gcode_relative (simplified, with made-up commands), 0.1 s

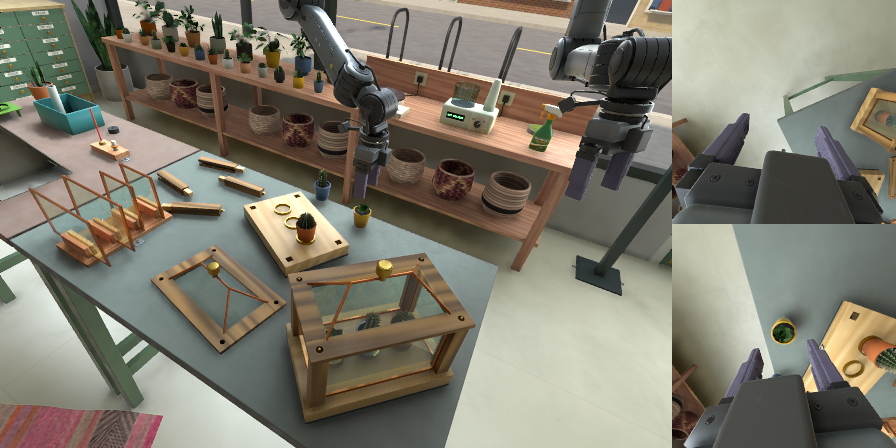R 164 -205 124, 0 0 -100, 83 -56 0, 64. L 421 159 296, 15 6 -99, 35 -94 0, 94. Base. Camera 937 -380 607, -78 11 -61, 8 99 8

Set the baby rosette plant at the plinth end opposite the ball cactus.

T1 G91 G1 X-0.3 Y-0.5 Z-12.7
